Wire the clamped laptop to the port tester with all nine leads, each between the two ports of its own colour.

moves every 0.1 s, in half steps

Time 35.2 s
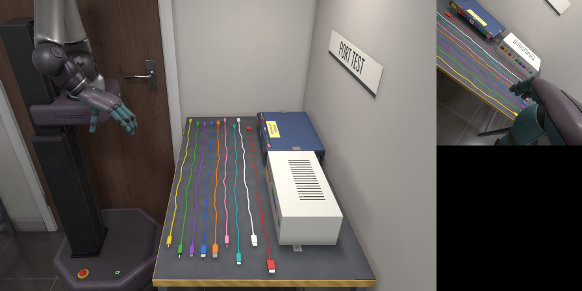C532 R423611452500600500600500504096t515488623i521606624m504606625r487607622l472604602e379505514

hold
Rm500498500
Ri498500500m500481499r500489501l500498501
Ri496500500m500456485r500458494l502476507
Ri495500500m502444462r502436467l506446496
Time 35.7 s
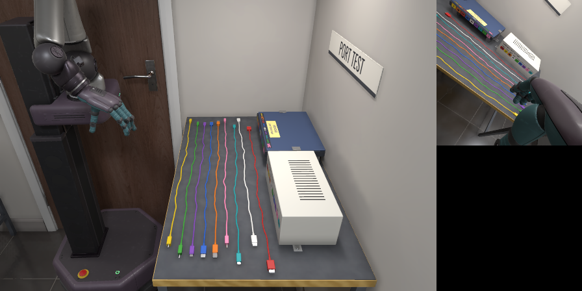C532 R423611452500600500600500504092t515488623i519606624m504585623r487591622l472598605e379505514

Rm502458456r503448447l507438468
Ri498500500m502481468r502475456l504461454
Rl502488462
Rm500499493
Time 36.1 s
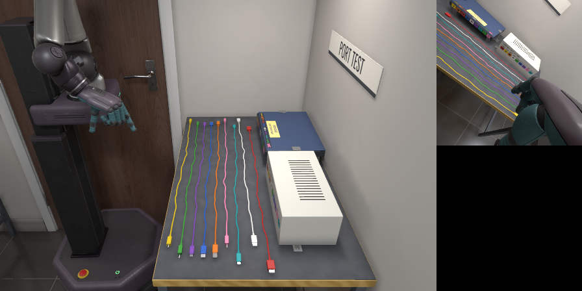C532 R423611452500600500600500504071t515488623i516605624m506544579r490539571l478539563e379505514

Rm500500495r500501495l501501494
Rr500500498l500500498
R502504504502500499500r500500498
R504510509506502499500r500500498
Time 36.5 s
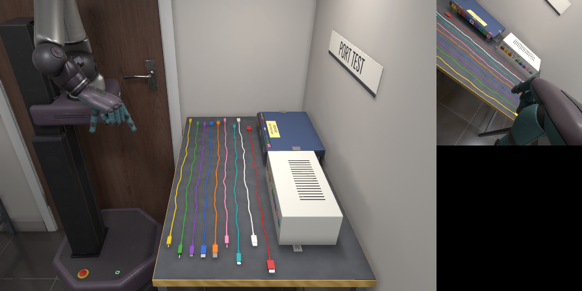C532 R423611453500600501600500504072t515488623i516605624m506544574r490539568l478539560e379505514

R509518514510504498500r500500498
R511524519514504498500r500501499e517506481
R515532526519506498500r500501499e527508477
R517538532522508499500e534510473
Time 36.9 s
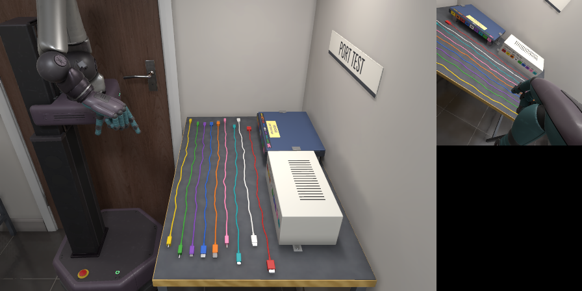C532 R425616456502599510600498501072t515488623i516605624m506544574r490540566l478539560e381506511

R520544537524510500500e537512470
R519550542526512499500e545516468
R519554546529514500500e555520467
R518558549530516503500e565522469
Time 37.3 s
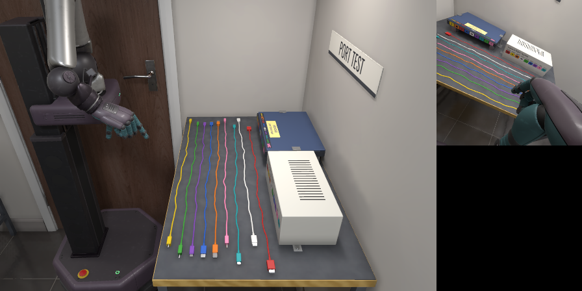C532 R429625464503597526600499493072t515488623i516605624m506544574r490540566l478539560e389508505

R517560550529516506500e574526474
R512560550527518510500e582530482
R509560547523520511500e591534491
R505556544519522513500e598536501
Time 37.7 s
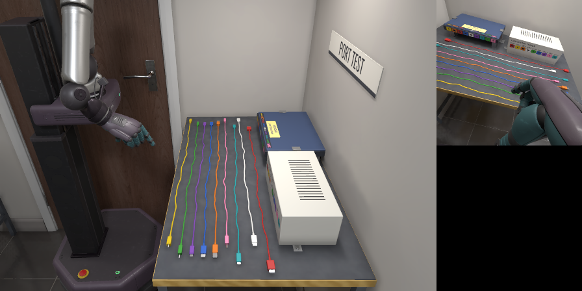C532 R431635473502591541598506482072t515488623i516605624m506544574r490540566l478539560e402513502

R501554539516522515500e601542512
R497550532510522517500e603544527
R494544525504522518500e605548539
R492536515496522520500e602550554
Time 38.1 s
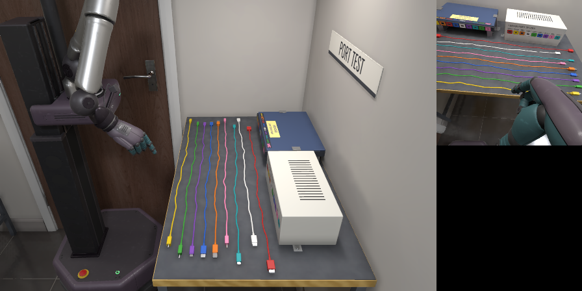C532 R431643479499589546594517470072t515488623i516605624m506544574r490540566l478539560e420521505

R493528508491520518500e598552567
R493520499484518514500e591556577
R497508493479516512500e580556586
R500498487476512509500e569556591
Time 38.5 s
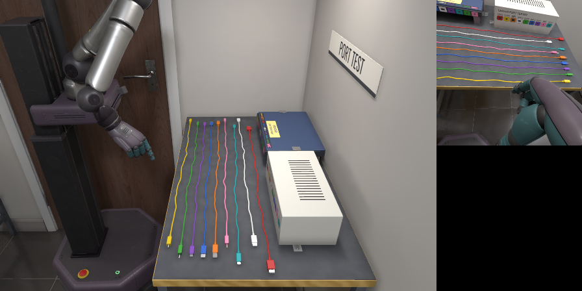C532 R430647478495592538588522458072t515488623i516605624m506544574r490540566l478539560e437530517

R506488484472510506500e558554596
R509480482470508503500e549554596
R514474482471506500500e540552594
R518468483471504498500e529550590
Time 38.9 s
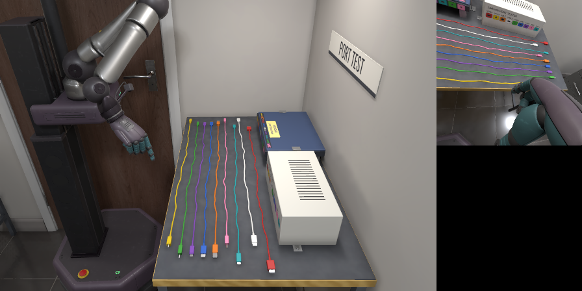C532 R432644474495597522585516450072t515488623i516605624m506544574r490540566l478539560e446540534

R521466484471502496500e519546584
R521464488473500495500e511540576
R518466492477500493500e508536565
R517468494481498493500e505530553
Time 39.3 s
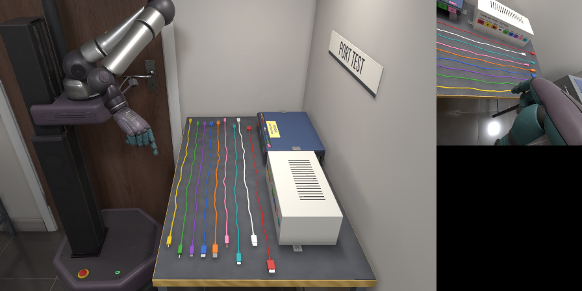C532 R436638472498600506586505448072t515488623i516605624m506544574r490540566l478539560e449547548

R515474495486498493500e503522540
R512482497489498496500e501516530
R505488497e500510518
hold
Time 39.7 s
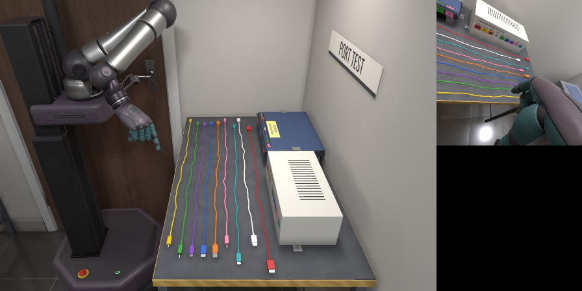C532 R438634471500600500586500449072t515488623i516605624m506544574r490540566l478539560e449550554

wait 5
R497500499
hold
hold
B501499501
B506494504
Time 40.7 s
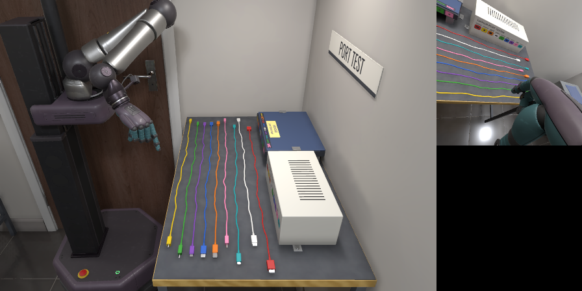C532 R438634471500600500586500449072t515488623i516605624m506544574r490540566l478539560e449550554

B513484510
B522474516
R501502493 B530466521
B536461525
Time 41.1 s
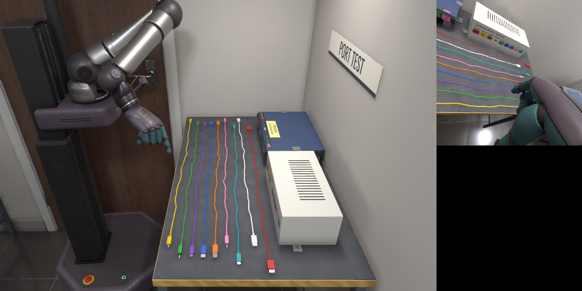C532 R450634465500600500588500453072t515488623i516605624m506544574r490540566l478539560e457550548

B540456529
B542454531
B542454531
B540455529
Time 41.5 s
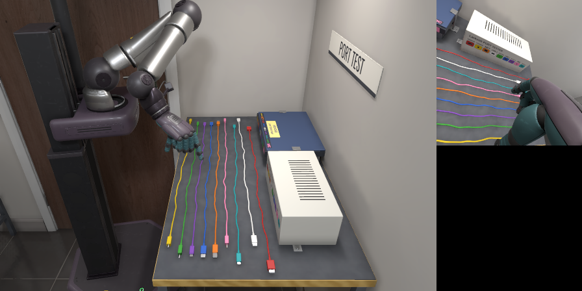C532 R475634454500600500592500461072t515488623i516605624m506544574r490540566l478539560e475550539

B537459527
B532464523
B525472519
B517480513
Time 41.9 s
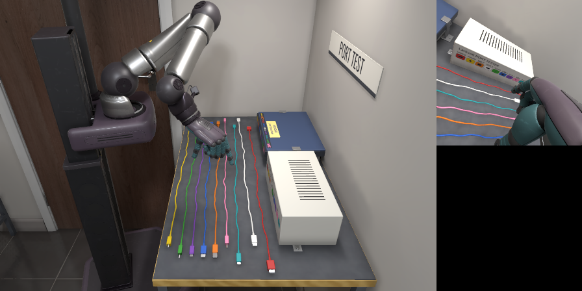C532 R496635447499600500595501468072t515488623i516605624m506544574r490540566l478539560e489550531

B509490507
hold
hold
hold
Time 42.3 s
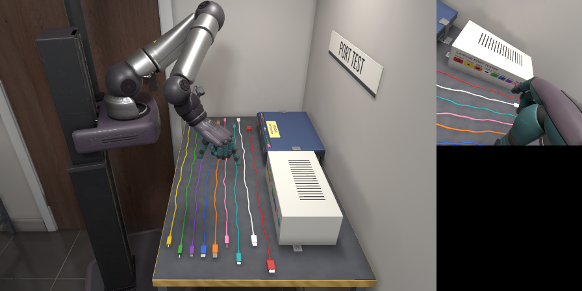C532 R499634447500600500595500469072t515488623i516605624m506544574r490540566l478539560e491550531

hold
hold
hold
hold
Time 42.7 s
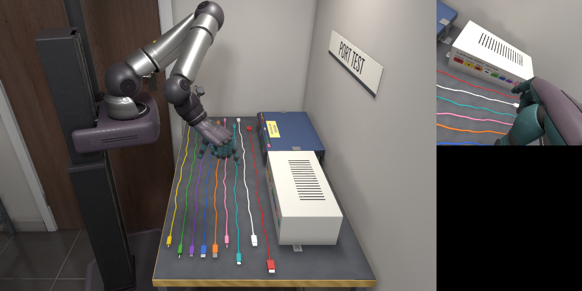C532 R499634447500600500595500469072t515488623i516605624m506544574r490540566l478539560e491550531

hold
R498504498
R498518498e500518500
R498536498e500536500
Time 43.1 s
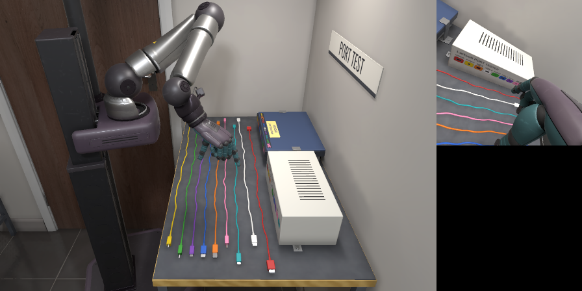C532 R499636447500600500595500469072t515488623i516605624m506544574r490540566l478539560e492551530

R498550498e500550500
R500550498e500552500
R500544498e498546502
R498526498e498530502
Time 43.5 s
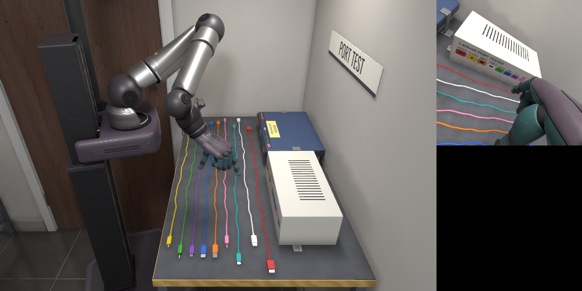C532 R499645447500600500595500469072t515488623i516605624m506544574r490540566l478539560e492560530

hold
R498502500
hold
hold
hold
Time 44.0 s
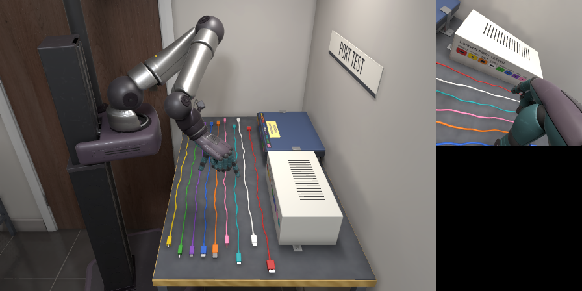C532 R499646447500600500595500469072t515488623i516605624m506544574r490540566l478539560e491562531

hold
E510509
E526524
E536533
E529528
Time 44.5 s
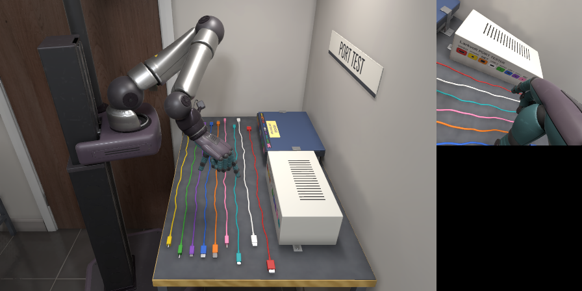C532 R499646447500600500595500469072t515488623i516605624m506544574r490540566l478539560e491562531

hold
hold
hold
hold
hold
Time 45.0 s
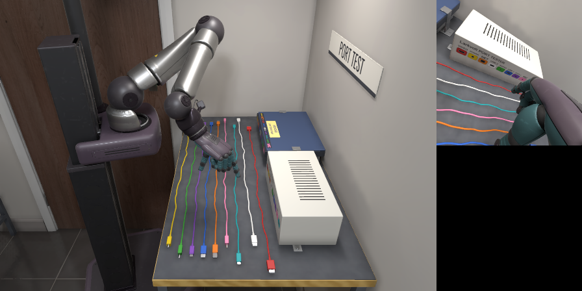C532 R499646447500600500595500469072t515488623i516605624m506544574r490540566l478539560e491562531

hold
R496502502500508500500t500504501i500496501
R497508508500518500500t500512501i499489501
R493514517500530500500t500511501i500488501
R492520525500542500500t500512499i500486495
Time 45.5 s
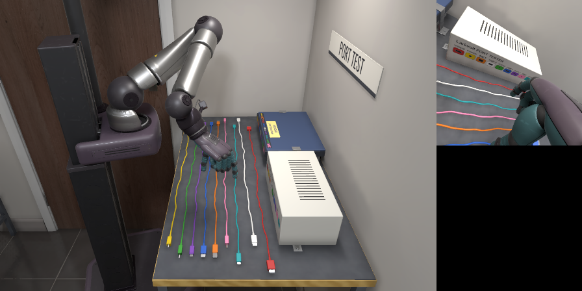C532 R499647449500600500592501461057t515498624i515595625m506544574r490540566l478539560e489563535

R491526533500552500500t500510494i500487488
R489530537500560500500t500512487i501487483
R489532539500566500500t501512484i501490487
R489532539500568500500t501511488i501490494
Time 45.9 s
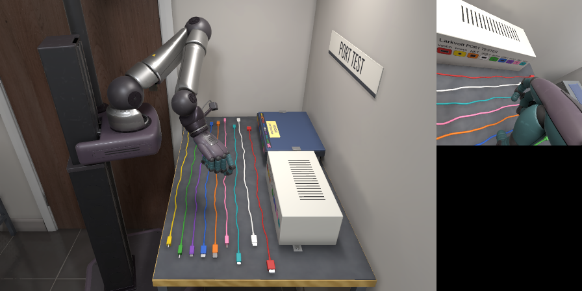C532 R497651454499600501577501436036t516510616i516579611m506544574r490540566l478539560e478566551

R489532539498568500500t501513493i501490498e406478559
R489530537498564500500i501488500e420454528
R493526533498556500500t501511499i501495500e438448507
R496520526498548498500i501495500e458468505
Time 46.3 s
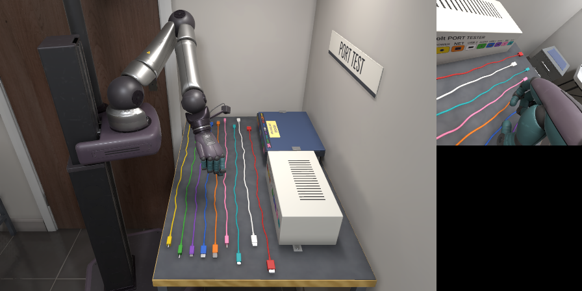C532 R495658462499600501542501409014t517525606i517566608m506543574r490540566l478539560e464560558

R499516518498536498500i500497500e475504518
R499510512500526498500t500500499i500497499e484530527
R496506504t500507496i502487494m500500498r500500498l501500498
Rt500501500i500499500m500500501r501500500l501500500
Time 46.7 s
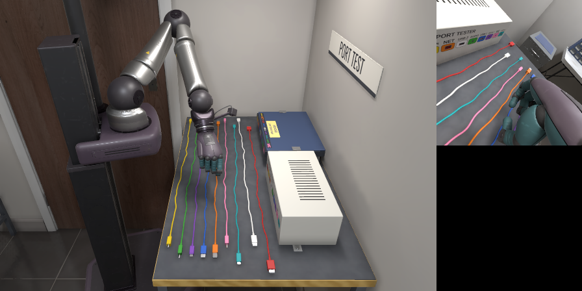C532 R495660465500600500526500403007t517531605i518561606m506543574r490540566l479539559e460561561

R498500498500502500500t501508497i502491496m500500499r500500499l500500499
Rt500498502i499506503m500500501r500500501l500500501
hold
hold
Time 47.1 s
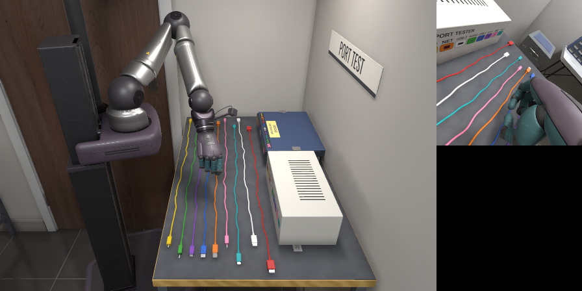C532 R495660465500600500525500403004t518533605i518560607m506543574r490540566l479539559e460562562

R501500488500508500500t500496501i499504501
R502502478500518500500
R507502461500530500500
R512502451500542500500
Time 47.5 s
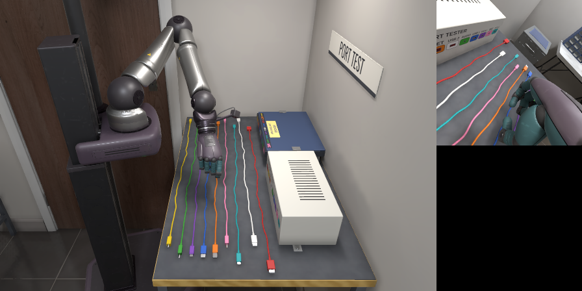C532 R496660462500600500516500401009t518530606i518564608m506543574r490540566l479539560e463568563

R515504437502554500500
R519504428500562500500
R518506422500566500500e593594459
R520506420500568500500e594588445
